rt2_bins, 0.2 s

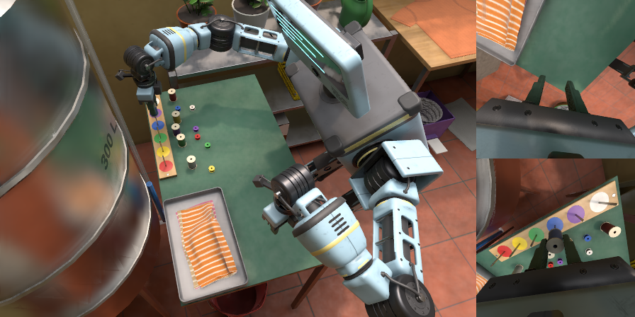R 656 -287 112, 0 -1 -100, -25 -97 1, 29. L 380 272 164, 0 0 -100, -93 -36 0, 40. Base. Camera 588 579 983, -15 -54 -82, -96 27 0

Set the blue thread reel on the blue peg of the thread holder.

0 128 128 125 128 128 128 194 128 128 128 128 128 128 162 128 128 128
